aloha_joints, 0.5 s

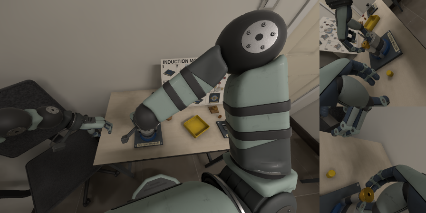R joints 141 4 60 129 50 10 15, 399 11 107, 1 0 -100, 96 29 1, 27, tips 13 19 105, 20 58 105, 6 59 105, -9 36 47. L joints 144 53 36 123 28 -28 -93, 402 164 110, -1 0 -100, -18 98 0, 31, tips 13 -17 104, 20 -61 106, 5 -61 105, -8 -33 55. Torso joints 634. Base. Head -16 51. Camera 127 -20 562, 61 -18 -78, -28 -96 0
[2.508, 0.928, 0.626, 2.149, 0.491, -0.497, -1.620, 0.38, 0.013, -0.017, 0.104, 0.020, -0.061, 0.106, 0.005, -0.061, 0.105, -0.008, -0.033, 0.055, 2.464, 0.078, 1.055, 2.259, 0.867, 0.179, 0.256, 0.34, 0.013, 0.019, 0.105, 0.020, 0.058, 0.105, 0.006, 0.059, 0.105, -0.009, 0.036, 0.047, 0.634, 0.000, 0.000, 0.000, -0.282, 0.885]

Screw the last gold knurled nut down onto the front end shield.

[2.511, 0.930, 0.624, 2.148, 0.493, -0.499, -1.621, 0.38, 0.013, -0.017, 0.104, 0.020, -0.061, 0.105, 0.005, -0.061, 0.105, -0.008, -0.033, 0.055, 2.320, 0.411, 0.905, 2.119, 0.343, -0.150, -1.070, 0.35, 0.013, 0.019, 0.105, 0.020, 0.060, 0.105, 0.006, 0.060, 0.105, -0.008, 0.034, 0.054, 0.633, 0.000, 0.000, 0.000, -0.282, 0.885]
